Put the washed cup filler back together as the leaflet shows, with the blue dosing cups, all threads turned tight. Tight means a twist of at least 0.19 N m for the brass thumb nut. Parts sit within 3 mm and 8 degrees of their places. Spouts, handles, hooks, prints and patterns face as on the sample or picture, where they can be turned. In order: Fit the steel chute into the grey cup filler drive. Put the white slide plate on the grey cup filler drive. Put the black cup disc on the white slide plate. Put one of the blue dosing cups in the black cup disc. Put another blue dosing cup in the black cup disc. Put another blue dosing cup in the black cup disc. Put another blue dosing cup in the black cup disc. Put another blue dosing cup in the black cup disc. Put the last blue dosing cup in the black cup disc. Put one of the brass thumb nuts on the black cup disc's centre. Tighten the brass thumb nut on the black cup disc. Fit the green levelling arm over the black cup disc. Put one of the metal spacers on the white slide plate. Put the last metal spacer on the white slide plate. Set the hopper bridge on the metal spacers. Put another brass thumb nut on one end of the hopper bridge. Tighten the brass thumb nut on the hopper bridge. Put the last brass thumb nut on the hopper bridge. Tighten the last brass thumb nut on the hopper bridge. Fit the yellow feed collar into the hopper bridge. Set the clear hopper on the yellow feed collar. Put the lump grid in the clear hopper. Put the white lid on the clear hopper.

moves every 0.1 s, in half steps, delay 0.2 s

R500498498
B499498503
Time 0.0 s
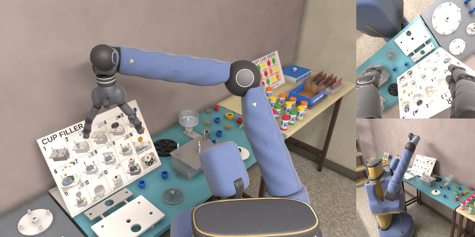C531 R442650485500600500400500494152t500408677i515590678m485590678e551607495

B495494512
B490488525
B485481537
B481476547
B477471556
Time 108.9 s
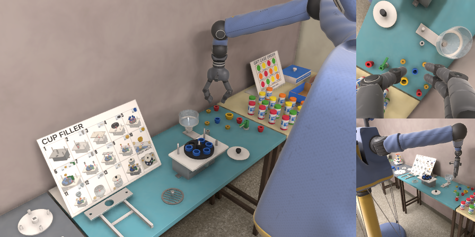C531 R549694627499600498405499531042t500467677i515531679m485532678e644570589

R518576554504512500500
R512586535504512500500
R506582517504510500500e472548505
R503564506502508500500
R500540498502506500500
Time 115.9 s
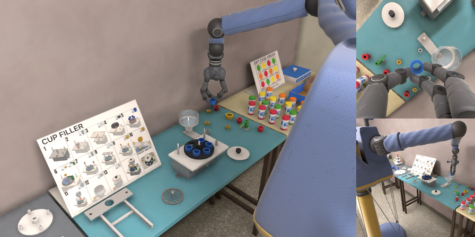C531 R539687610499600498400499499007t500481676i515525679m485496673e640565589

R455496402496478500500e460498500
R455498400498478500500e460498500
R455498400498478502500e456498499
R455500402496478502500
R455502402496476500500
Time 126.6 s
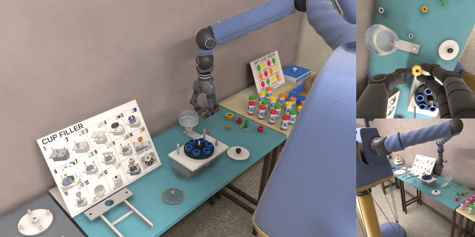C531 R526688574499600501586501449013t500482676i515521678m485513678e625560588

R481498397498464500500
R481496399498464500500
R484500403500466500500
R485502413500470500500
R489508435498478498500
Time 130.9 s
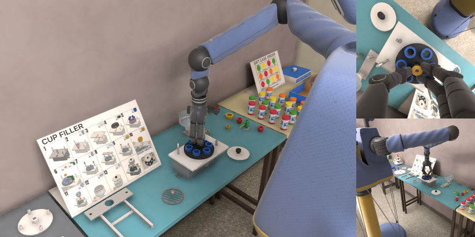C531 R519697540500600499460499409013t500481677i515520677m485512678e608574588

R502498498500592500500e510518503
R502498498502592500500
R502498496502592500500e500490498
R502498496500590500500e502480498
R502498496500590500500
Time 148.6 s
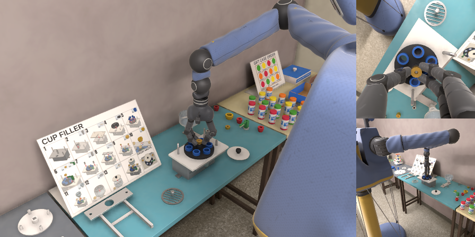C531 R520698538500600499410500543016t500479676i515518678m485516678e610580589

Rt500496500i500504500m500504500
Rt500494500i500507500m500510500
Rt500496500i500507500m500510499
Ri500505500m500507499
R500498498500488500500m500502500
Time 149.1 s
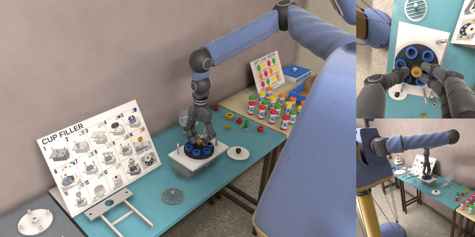C531 R520698538500600499421500562029t500472676i515524678m485524678e609580588

R500498498500452500500
R500498498500420500500
R500496498500408500500e498488498
R500496498500406500500
R500498498498406500500e502488500
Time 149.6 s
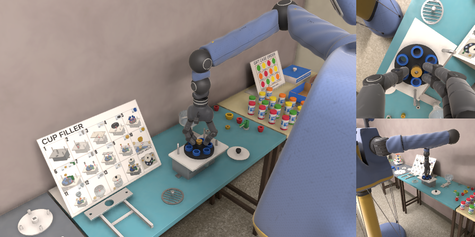C531 R520698539500600500401500515032t500472676i515527678m485527678e609578588

R500498500498408500500
R500496500500408500500e502486500
R500498498500406500500
R498498498500406502500e500484498
R498496498500406502500
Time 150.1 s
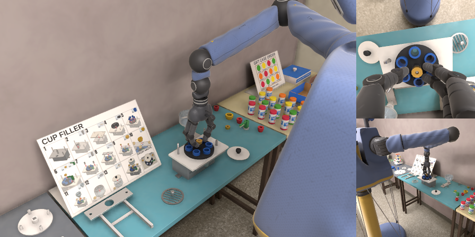C531 R520698539500600499426500432032t500472676i515527678m485527678e608574588

R498496498500406500500
R498498496500406500500e494486497
R498498496500406500500
R498496498500406500500
R498496498500408500500e498486498
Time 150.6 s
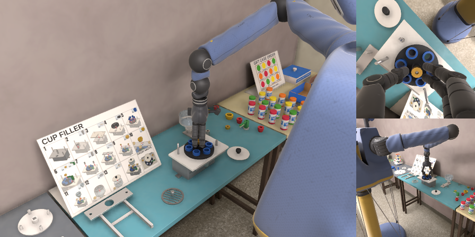C531 R520698539500600499507499400032t500472676i515527678m485527678e606569587

R500498496500406500500
R499498494500406500500e498484498
R498496496498406502500
R498496496500406502500e498482496
R500498496500406500500
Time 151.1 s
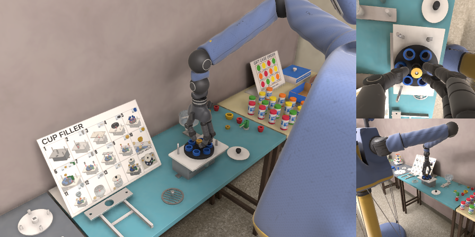C531 R519698539500600499582499442032t500472676i515527678m485527678e604565586

R499498494500406500500
R500498496500406500500e493482495
R502496496500406500500
R501496494500406500500
R501496494498406500500e498484496
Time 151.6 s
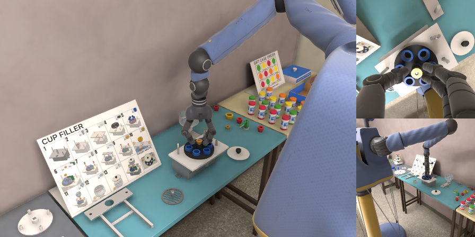C531 R519698539500600500596500528032t500472676i515527678m485527678e601559584

R502496496498408500500
R502498496500408502500m500499500e497480494
R502498496500406502500t500504500i500496500m500495500
R502496498500406500500
R502496498500406500500i500496500m500495500
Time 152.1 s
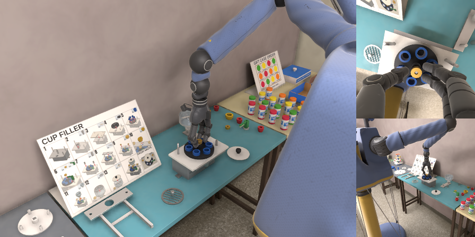C531 R520698538500600499538501593030t500473676i515526678m485525678e600553582

R502498498500406500500t500504500i500496500m500495500e493482493
R502498498500412500500i500496500m500495500
R500496498500446500500t500504500i500496500m500495500
R500496498500482500500t500499500i500496500m500495500
Ri500496500m500500499
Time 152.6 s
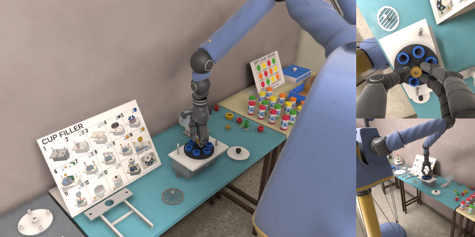C531 R520698538500600500463500593019t500477676i515520678m485519678e598549580

R500498498t500501500i500500499m500498499
R500498496500508500500t500513496i500494498m500491497
R500498496500540500500t500522492i500488495m500485495
R500498496500574500500t500521491i500486495m500484494e511516509
R498496498500592500500t500521490i500485494m500484493
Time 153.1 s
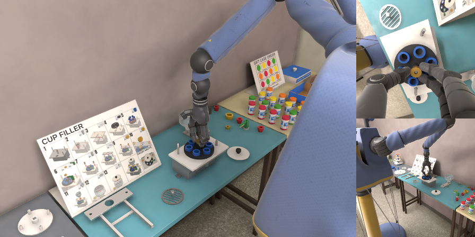C531 R520698538500600499474501597015t500479676i515517677m485516678e598550580

R498496498502594500500t500523489i500483493m500482492
R498496498502594500500t500526487i500481492m500480491e509524509
R500496498500594500500
R500496498500594500500e513522509
R500496498500594498500
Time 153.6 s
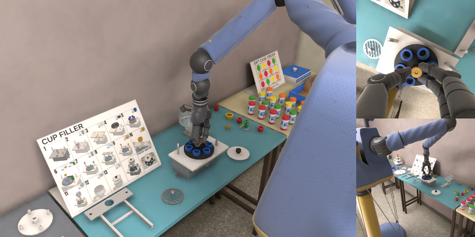C531 R520698538500600499558501581013t500480676i515516677m485515677e601555583

R500496498500594498500
R500496498502596500500e509522507
R500496498502594500500
R500496498500594500500e509520505
R502496498500594500500
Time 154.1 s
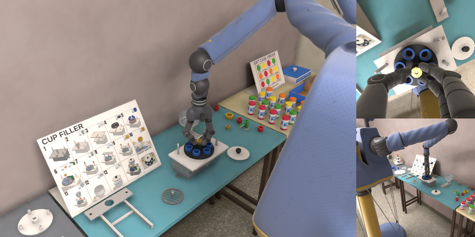C531 R519699538500600499600500504013t500480676i515517677m485515677e602561584

R502496498502594500500
R502496498502594500500e509520505
R502496498500594500500
R502496496500594500500
R502496496500594498500e504516504
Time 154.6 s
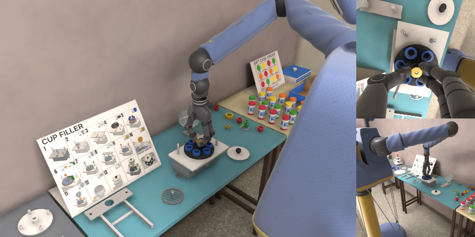C531 R519699539500600499566500425013t500480676i515516677m485515677e605566586

R502496496500592498500
R502496496502594500500
R502494496502594500500e511520505
R502496496500594500500
R502496496500596500500e508516503
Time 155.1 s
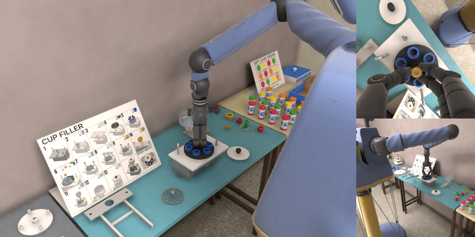C531 R520698539500600499483499402013t500480676i515516677m485515677e607571587

R500494496502594498500
R499496494502594498500
R499496494500594500500e513518505
R500494496500594500500
R500494496502594500500
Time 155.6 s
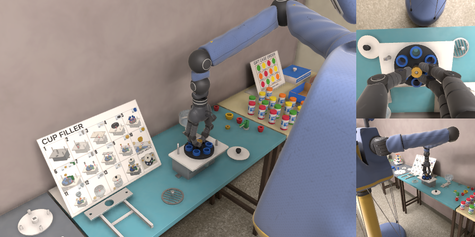C531 R520699539500600499412500453013t500480676i515516677m485515677e608575588

R499494494502594500500e504514502
R499494494500594500500
R500494496500594500500
R500494496500592498500e504512502
R498494496500562498500
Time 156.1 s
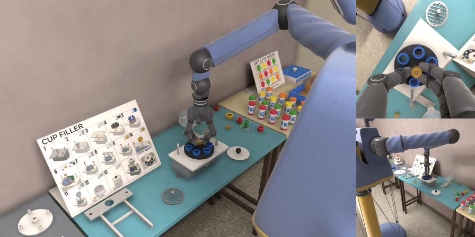C531 R520699538500600499408500540013t500480676i515516677m485515677e610580589

R498494496502524500500
hold
hold
Rt500522490i500483493m500483493e502490500
R500492498t500509497i500493498m500493498e500482498
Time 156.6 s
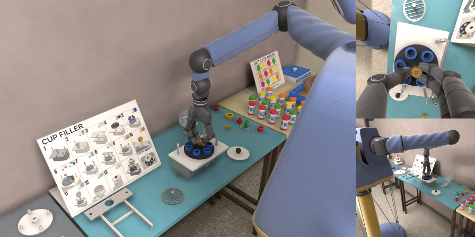C531 R520699538500600500423500564013t500480676i515516677m485515677e609580589

Rt500499500i500501500m500501500e500486498
Rt500498500i500502500m500502500
Rt500498499i500503499m500503499
Rt500497499i500504499m500503499
Rt500494500i500507500m500509500
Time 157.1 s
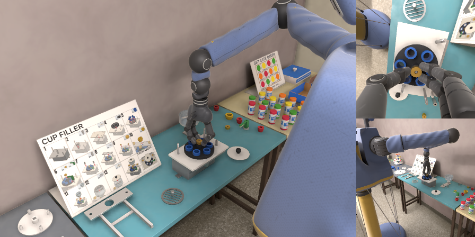C531 R520698538500600500423500563019t500477676i515519677m485518678e608577588

Ri500506501m500509501
R500498496500494500500t500498501m500506501
R500498498500460500500i500502501
R502498498500424500500e502492500
R502496498500408500500
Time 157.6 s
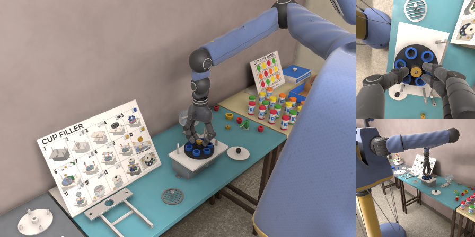C531 R520698538500600500415500553031t500472676i515525678m485526678e608577588

R500496500500404500500e502486500
R500498500498404500500
R498498498498404500500e500484498
R498498498500406500500
R500496500500406500500
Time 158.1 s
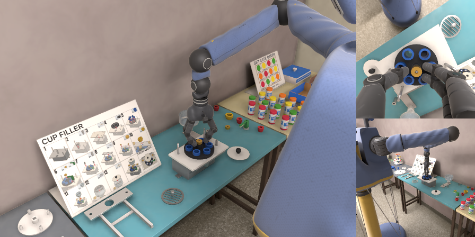C531 R520698539500600499406500466031t500472677i515526678m485526678e608573588

R498496498500404500500e500488500
R498496498500404502500
R498496498500404500500e498482498
R500498498500404500500
R498496496500406500500e498484498
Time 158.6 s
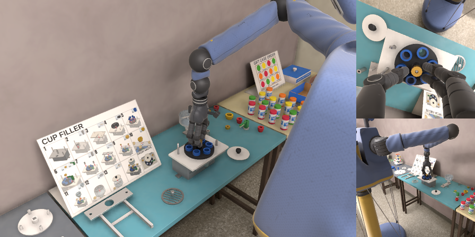C531 R520698539500600499469499405031t500472677i515526678m485526678e606568587

R500498496500404500500
R498496496500406500500t500505500i500495500m500495500e496482496
R498498496500406502500
R498498496500404502500t500505500i500495500m500495500e498480496
R500496496500404500500t500505500i500495500m500495500
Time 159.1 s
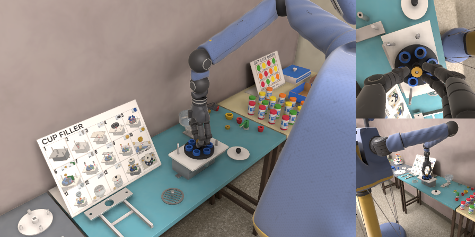C531 R519698539500600499555500417025t500476677i515523678m485523678e604563585

R500496496500414500500t500505500i500495500m500495500
R500498496500450500500t500505500i500495500m500499500
Rt500506498i500495498m500495498
Rt500517492i500487494m500486494
R500498498500500500500t500520490i500485493m500483493
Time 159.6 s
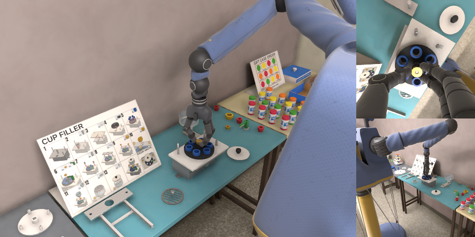C531 R519698539500600500592500462017t500480677i515519679m485520679e602560584

hold
Rt500519492i500485495
R502496498500510500500m500484494
R502496498500544500500e504508502
R502496500500580500500
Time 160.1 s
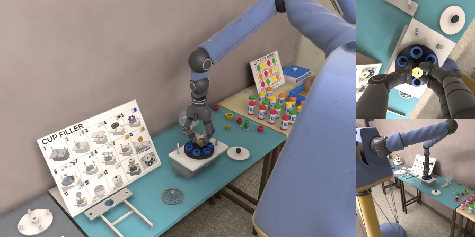C531 R519698539500600499591500459014t500482676i515518678m485519677e603560584

R502496500502594500500t500521490i500483493m500482493
R504496500502596500500t500525488i500480492m500479492e509520505
R504496498500596500500t500527487i500479491m500478491
R504496498500596500500
R504496498502596500500e513520507
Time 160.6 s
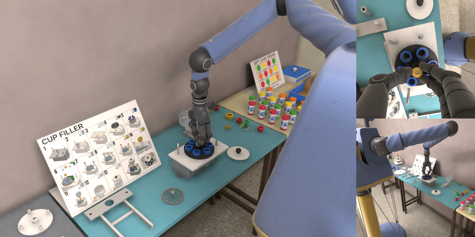C531 R520698539500600499530499405013t500482676i515517678m485518677e605565586

R504496498502596498500
R504496496500596498500e506518503
R504496496500596500500
R504496496502596500500e511516505
R502496496502596500500
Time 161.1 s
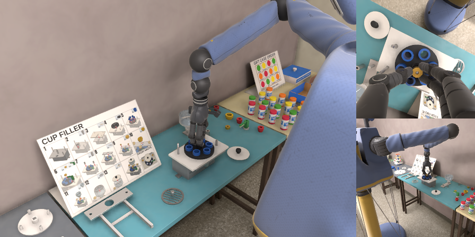C531 R521698539500600499443499418012t500483676i515516677m485518678e608570587

R500496496502584498500
R500498498500470500500e502496500
hold
hold
hold
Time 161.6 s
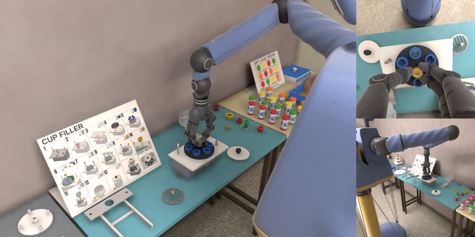C531 R521698539500600499423499436012t500483676i515517678m485518678e608571587

hold
R500498496500506500500
R500498496500514500500
R500498496500516500500
R500498496500516498500
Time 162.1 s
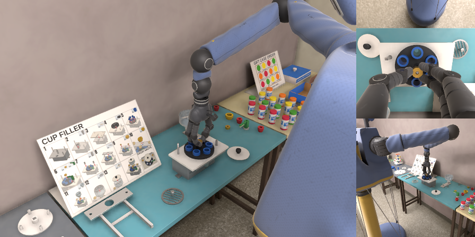C531 R521698539499600499421499439012t500483676i515517677m485518678e608571587

R500498496502518498500
R500498496502518500500
R500498496500518500500
R500498498500518500500
R500498498500520500500
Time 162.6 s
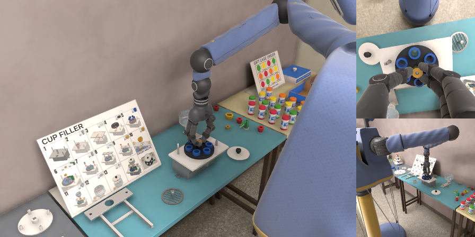C531 R521698539500600499412499452012t500483676i515515677m485519678e608572588

R500498496500520500500
R500498498500516500500
R500498498500510500500
R500496498502508500500i500484493m500477490
R500496498502508500500e500496500
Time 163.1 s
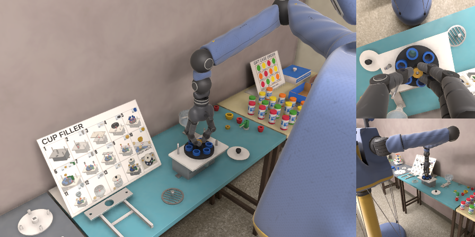C531 R521698539499600499407499464008t500485675i515513676m485518677e609574588

R500498498500508500500
R500498498500508500500
R500498498500512500500
R500498498500516498500
R500498498500518498500
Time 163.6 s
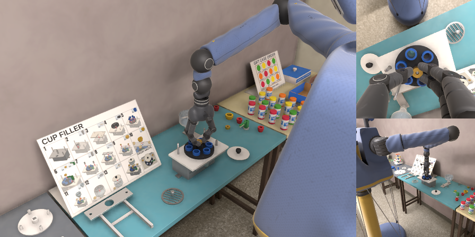C531 R521698538499600499404499472011t500483676i515515677m485518678e609573588

R500498498500516500500
R502498498502510500500
hold
R500498498
hold
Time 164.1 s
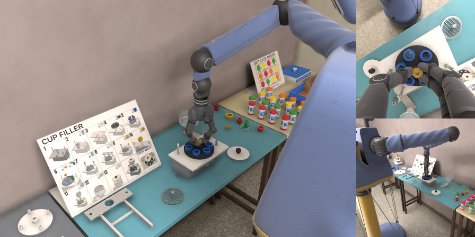C531 R521698538500600500401500483011t500483676i515515677m485519678e609574588

R500498498500502500500
R500498498500508500500
R500498498500514500500
R500498498500518500500
R500498498500518500500
R500498498500518500500e502500500
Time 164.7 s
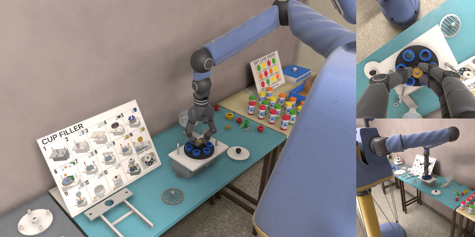C531 R521698538499600499400499490011t500483676i515515677m485519678e609575588

R500498498500520498500
R500498498500520498500
R500498498500518500500
R502498498502514500500
R502498498502510500500
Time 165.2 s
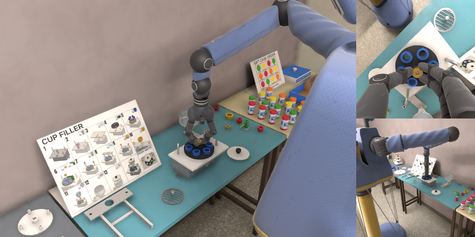C531 R521698538500600499400500507011t500483676i515515677m485519678e609575588

R500498498500508500500
R500498498500506500500
R500498498500506500500
R500498498500508500500
R500498498500508498500
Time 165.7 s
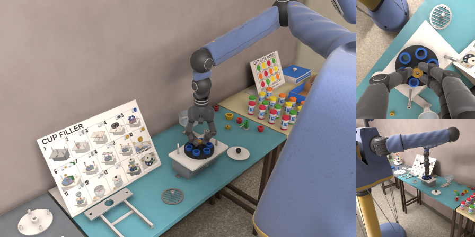C531 R521698538499600499401499515011t500483676i515515677m485519678e609575588

R500498498500508498500
R500498498500506500500
R502498498500506500500
R502498498500508500500
R500498498500508500500
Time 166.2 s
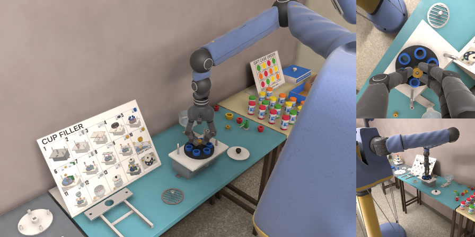C531 R521698538500600499402500521011t500483676i515515677m485519678e609576588

R500498498500508500500
R500498498500508500500
R500498498500506500500
R500498498502506498500
R500498498502508498500
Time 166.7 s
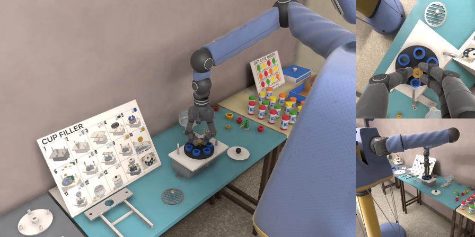C531 R521698538499600499404499527011t500483676i515515677m485519678e609576588

R500498498500508500500
R500498498500500500500
hold
hold
hold
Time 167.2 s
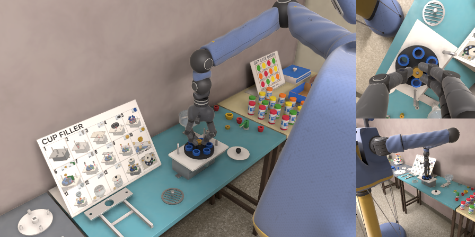C531 R521698538500600499404500529011t500483676i515515677m485519678e609576588

hold
R500498498500508500500i500483493m500475489e502494500
R500498496500516500500e498484498
R500498496500520500500e496482496
R500498496500520500500e496486496
R500498498500514500500
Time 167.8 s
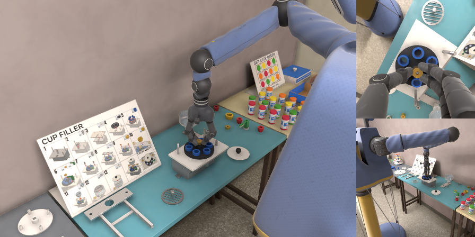C531 R521698538500600499406500535012t500483676i515515677m485519678e608573588

R500498498500510500500
R500498498500508500500
R500498498500508500500
R500498498502508498500
R500498498502508498500
